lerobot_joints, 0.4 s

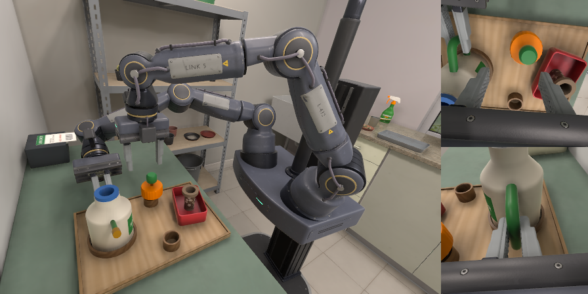R joints 7 76 22 38 26 79 75, 642 14 78, -16 91 -37, 99 17 0, 13. L joints -43 51 -33 63 6 78 118, 544 10 168, 0 0 -100, -98 -18 0, 62. Torso joints 506. Base. Camera 587 490 471, -41 -79 -46, -91 40 13
{"right_j1.pos": 6.8, "right_j2.pos": 76.5, "right_j3.pos": 22.1, "right_j4.pos": 37.9, "right_j5.pos": 26.2, "right_j6.pos": 78.9, "right_j7.pos": 75.1, "right_grip.pos": 12, "left_j1.pos": -43.2, "left_j2.pos": 50.9, "left_j3.pos": -32.6, "left_j4.pos": 63.5, "left_j5.pos": 6.2, "left_j6.pos": 77.7, "left_j7.pos": 118.3, "left_grip.pos": 56, "t1.pos": 506.3, "forward.pos": 0.0, "left.pos": 0.0, "turn_left.pos": 0.0}

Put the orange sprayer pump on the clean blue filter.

{"right_j1.pos": 6.8, "right_j2.pos": 76.5, "right_j3.pos": 22.0, "right_j4.pos": 37.8, "right_j5.pos": 26.1, "right_j6.pos": 79.0, "right_j7.pos": 75.2, "right_grip.pos": 6, "left_j1.pos": -44.1, "left_j2.pos": 51.8, "left_j3.pos": -30.4, "left_j4.pos": 70.5, "left_j5.pos": 5.4, "left_j6.pos": 69.9, "left_j7.pos": 113.4, "left_grip.pos": 71, "t1.pos": 506.2, "forward.pos": 0.0, "left.pos": 0.0, "turn_left.pos": 0.0}
